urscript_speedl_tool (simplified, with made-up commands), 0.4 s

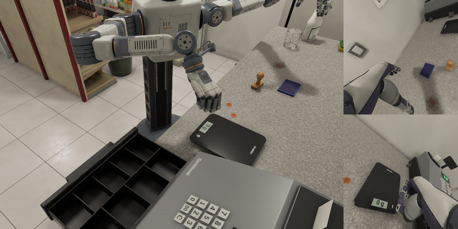R 123 516 598, -2 99 -10, 64 -7 -77, 0, tips 18 40 107, 20 52 109, 6 44 74, -10 40 66, -21 39 60. L 574 332 1042, 0 100 0, -39 0 92, 96, tips 15 12 123, 21 -106 124, 4 -106 125, -13 -107 122, -28 -104 102. Base. Camera 626, 1 67 75, 100 -2 0

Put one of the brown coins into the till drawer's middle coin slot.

right: speedl(in_tool([0.085, -0.021, -0.004, 0.02, 0.03, -0.09]), a=5)
right: rq_move(225)
right: set_thumb([-0.002, -0.040, 0.004])
right: set_index([-0.005, 0.038, 0.000])
right: set_middle([0.000, 0.000, 0.000])
right: set_ring([0.000, 0.000, 0.000])
right: set_little([0.000, 0.000, 0.000])
left: speedl(in_tool([0.000, 0.000, 0.000, 0.00, 0.00, 0.00]), a=5)
left: rq_move(0)
left: set_thumb([0.000, 0.000, 0.000])
left: set_index([0.000, 0.000, 0.000])
left: set_middle([0.000, 0.000, 0.000])
left: set_ring([0.000, 0.000, 0.000])
left: set_little([0.000, 0.000, 0.000])
set_base([0.000, 0.000, 0.000])
